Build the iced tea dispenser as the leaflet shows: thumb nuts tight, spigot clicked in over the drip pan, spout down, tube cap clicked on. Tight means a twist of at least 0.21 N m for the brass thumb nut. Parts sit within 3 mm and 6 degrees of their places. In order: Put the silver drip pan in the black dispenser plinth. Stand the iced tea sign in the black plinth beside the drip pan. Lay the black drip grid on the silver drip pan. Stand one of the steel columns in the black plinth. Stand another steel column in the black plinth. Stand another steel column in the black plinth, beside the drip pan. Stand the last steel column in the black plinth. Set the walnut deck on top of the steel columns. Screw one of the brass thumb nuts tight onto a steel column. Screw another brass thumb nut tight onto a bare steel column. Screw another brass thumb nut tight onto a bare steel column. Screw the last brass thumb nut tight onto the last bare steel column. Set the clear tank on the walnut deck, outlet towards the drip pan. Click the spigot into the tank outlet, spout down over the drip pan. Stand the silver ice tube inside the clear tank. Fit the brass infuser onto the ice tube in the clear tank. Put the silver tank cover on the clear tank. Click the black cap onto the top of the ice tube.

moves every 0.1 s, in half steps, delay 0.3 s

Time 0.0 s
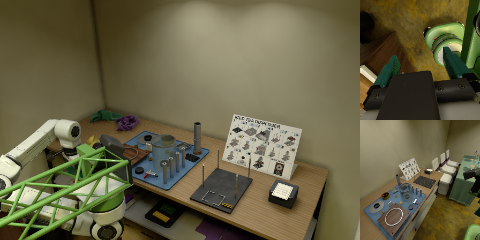C525 R387702522500600500571500430094e346664453

hold
R500498500
R500492500e500492500
R500482500e500482500
R500474500e500474500
R500468500e500466500
R500458500e500460500
R500450500e500456500
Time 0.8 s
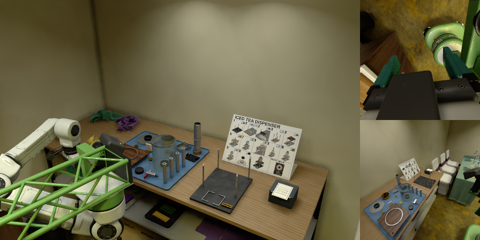C525 R386699523500600500571500430094e346660453

R500448500e502454502
R502450500e500454500
R500452498e500456500
R500456498e500456500
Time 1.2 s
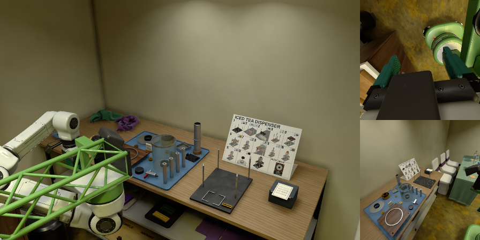C525 R386692523500600500571500430094e346654453

R500456500e500456500
R500456500e500456500
R500454500e500456500
R500458500e500456500
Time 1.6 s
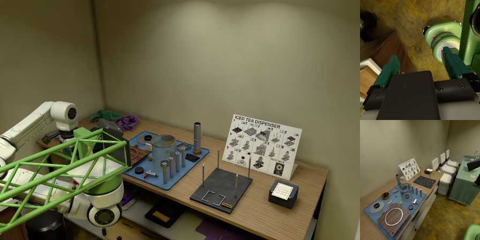C525 R387681522500600500571500430094e346644453

R500456500e500456500
R500458500e500458500
R500458500e500458500
R500456500e500458500
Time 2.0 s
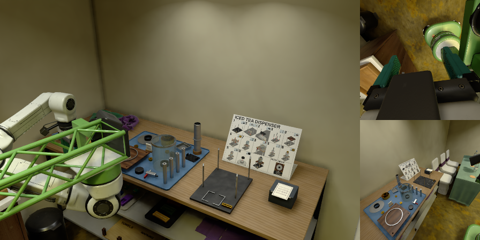C525 R387671523500600500571500430094e346633454

R500456500e500458500
R500458500e500458500
R500460500e500458500
R500460500e500460500
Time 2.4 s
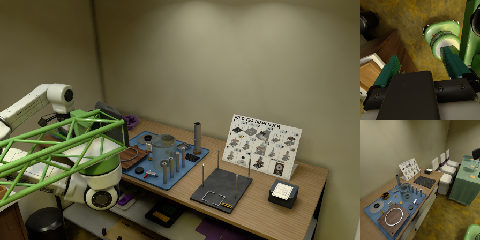C525 R387663523500600500571500430094e346626454

R500462500e500462500
R500462500e500462500
R500458498e500460500
R500460498e500460500
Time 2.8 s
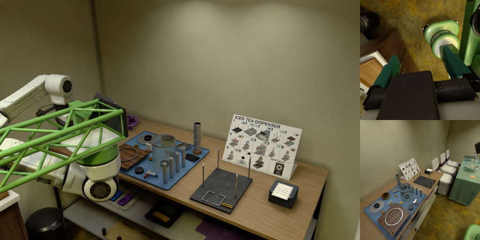C525 R387655523500600500571500430094e346617454

R500460500e500460500
R500460500e500460500
R500458500e500460500
R500458500e500460500
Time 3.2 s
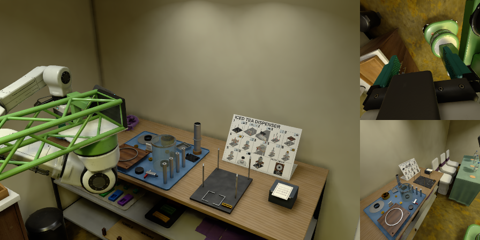C525 R387646522500600500571500430094e346609453

R500460500e500460500
R500460500e500460500
R500462500e500460500
R500462500e498460500
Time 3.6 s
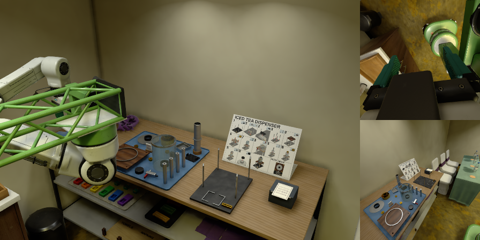C525 R386637523500600500571500430094e346599454

R500466500e498460500
R500472500e498466500
R500482498e498480500
R502490498e500490500
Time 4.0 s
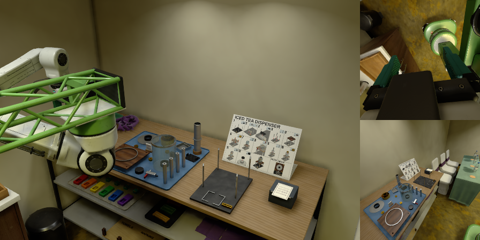C525 R386630523500600500571500430094e346593453

hold
hold
hold
hold
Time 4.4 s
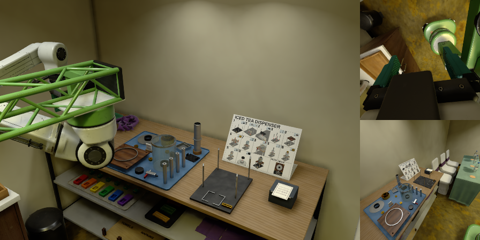C525 R387626522500600500571500430094e346588453

R500498500 B503501501
B507503502
B512505504
B516507506
B520509507
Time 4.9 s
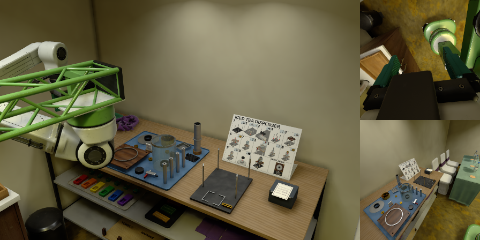C525 R387626523500600500571500430094e346588454

B525511508
B529512510
B533514511
B536516512
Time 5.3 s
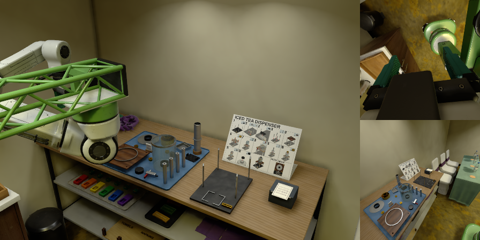C525 R387626530500600500572500431094e348588460

B538517513
B541518514
B543519515
R500500502 B545519515
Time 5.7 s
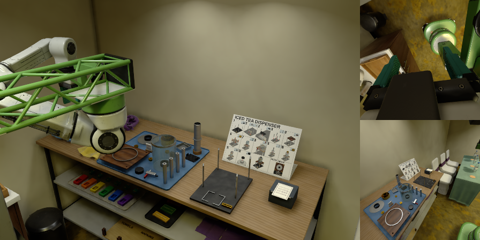C525 R389626545500600500574500433094e352588474

B546520515
B547520516
B547520516
B546520516
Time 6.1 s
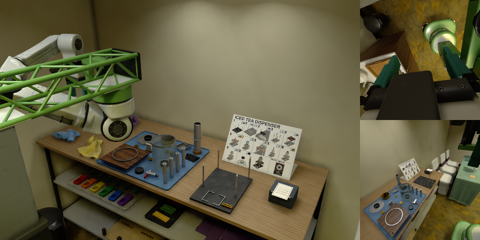C525 R390626565500600500577500437094e356588492

B545520515
B544520515
B543519514
B540517513
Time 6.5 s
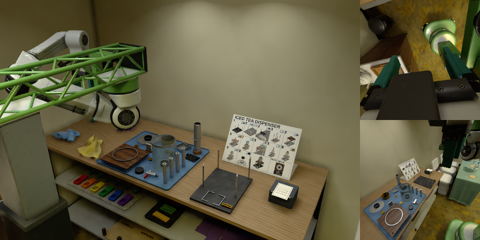C525 R390626589500600500581500441094e360588517

B537516513
B534515512
B531513510
B527511509
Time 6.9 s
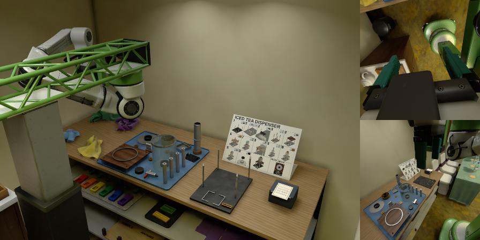C525 R389626606500600500583500444094e362588530

B523510508
B518508506
B514506505
B509504503
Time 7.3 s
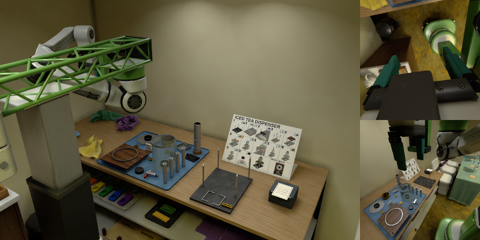C525 R388626620500600500585500447094e363588544

B504502501
hold
hold
hold
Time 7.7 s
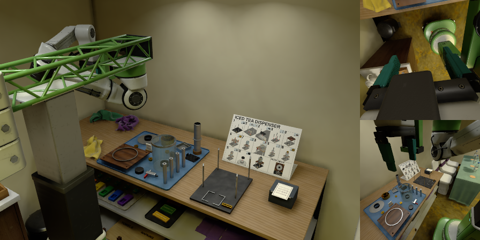C525 R387626627500600500585500448094e364588550

Re496508503
Re480530516
Re468552528
Re465562538
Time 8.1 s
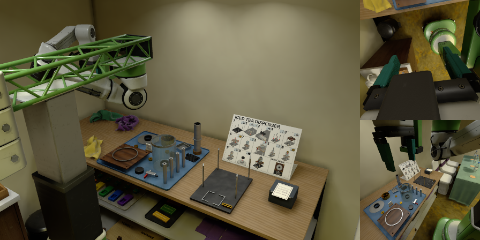C525 R387626627500600500585500448094e364588550

Re467564542
Re470560545
Re480544534
hold
